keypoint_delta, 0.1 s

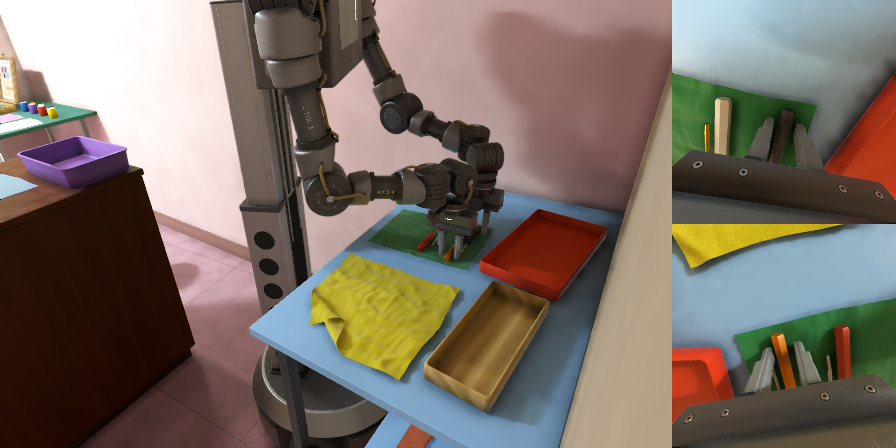R 252 604 896, 0 100 0, -83 0 56, 29. L 352 605 1003, 0 100 0, 83 0 -56, 29. Base. Camera 623, -3 49 87, 100 7 0

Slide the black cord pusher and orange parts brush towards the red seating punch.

R500500500500500500500500500 L499500500501501500501501500 B500500500
